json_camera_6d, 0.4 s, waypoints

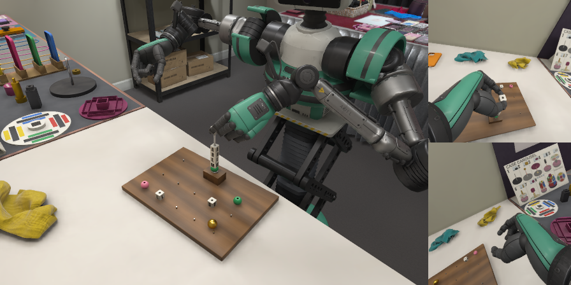R -181 -174 850, 5 94 -35, -100 3 -7, 18, tips 15 24 124, 15 70 125, 7 43 75, -10 40 66, -21 39 60. L 5 -33 724, -60 34 72, 55 -47 69, 5, tips 15 -32 124, 16 -58 125, 6 -45 62, -10 -43 56, -22 -41 51. Camera 557, 0 -82 -57
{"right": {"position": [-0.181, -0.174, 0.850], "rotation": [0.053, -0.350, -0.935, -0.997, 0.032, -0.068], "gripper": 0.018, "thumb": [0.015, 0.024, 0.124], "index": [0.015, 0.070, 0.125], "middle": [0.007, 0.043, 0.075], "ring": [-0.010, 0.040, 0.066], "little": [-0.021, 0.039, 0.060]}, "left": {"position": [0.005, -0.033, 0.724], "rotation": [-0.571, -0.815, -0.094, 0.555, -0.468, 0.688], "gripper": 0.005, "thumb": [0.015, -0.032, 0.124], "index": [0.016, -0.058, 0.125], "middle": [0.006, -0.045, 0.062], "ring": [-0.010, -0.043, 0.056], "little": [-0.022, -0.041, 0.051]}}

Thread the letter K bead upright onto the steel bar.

{"right": {"position": [-0.181, -0.174, 0.850], "rotation": [0.053, -0.350, -0.935, -0.997, 0.032, -0.068], "gripper": 0.018, "thumb": [0.015, 0.024, 0.124], "index": [0.015, 0.069, 0.125], "middle": [0.007, 0.043, 0.075], "ring": [-0.010, 0.040, 0.065], "little": [-0.021, 0.039, 0.060]}, "left": {"position": [0.005, -0.030, 0.726], "rotation": [-0.571, -0.815, -0.093, 0.555, -0.467, 0.688], "gripper": 0.000, "thumb": [0.016, -0.043, 0.121], "index": [0.017, -0.047, 0.122], "middle": [0.006, -0.045, 0.063], "ring": [-0.010, -0.044, 0.056], "little": [-0.021, -0.041, 0.052]}}
